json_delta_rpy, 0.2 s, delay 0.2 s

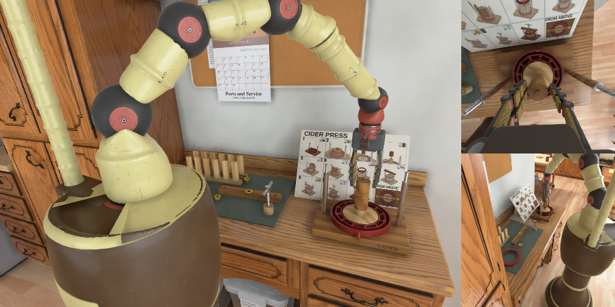R 599 -432 195, 0 0 -100, 4 -100 0, 54. Base. Camera -343 -541 699, 76 52 -39, 53 -84 -9

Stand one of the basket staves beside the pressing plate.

{"arm": {"position": {"x": 1.8, "y": 13.7, "z": 37.7}, "rotation": {"roll": 0.0, "pitch": -0.1, "yaw": -2.5}, "grip": 0.21}}
